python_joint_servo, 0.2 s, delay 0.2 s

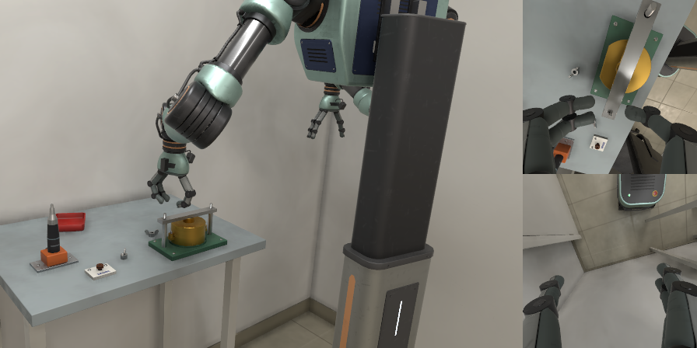R joints 27 13 88 13 -115 -90, 538 -319 1103, 0 0 -100, 0 100 0, 126, tips 0 -75 146, 12 74 147, -12 74 147. L joints -26 40 116 34 -84 45, 304 375 974, 3 1 -100, -88 -48 -3, 37, tips 0 27 129, 12 -26 131, -12 -26 131. Torso joints 945. Base. Camera -773 777 1380, 82 -51 -26, -51 -86 8
right.servo_j([0.473, 0.229, 1.537, 0.226, -2.011, -1.579])
right.gripper.move(0.126)
right.move_thumb(0.000, -0.075, 0.146)
right.move_index(0.012, 0.074, 0.147)
right.move_middle(-0.012, 0.074, 0.147)
left.servo_j([-0.448, 0.699, 2.027, 0.601, -1.459, 0.792])
left.gripper.move(0.037)
left.move_thumb(0.000, 0.027, 0.129)
left.move_index(0.012, -0.026, 0.131)
left.move_middle(-0.012, -0.026, 0.131)
torso.move(0.945)
base.move(0.000, 0.000, 0.000)

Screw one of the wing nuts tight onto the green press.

left.gripper.move(0.096)
left.move_thumb(0.000, 0.062, 0.147)
left.move_index(0.012, -0.061, 0.148)
left.move_middle(-0.012, -0.061, 0.148)
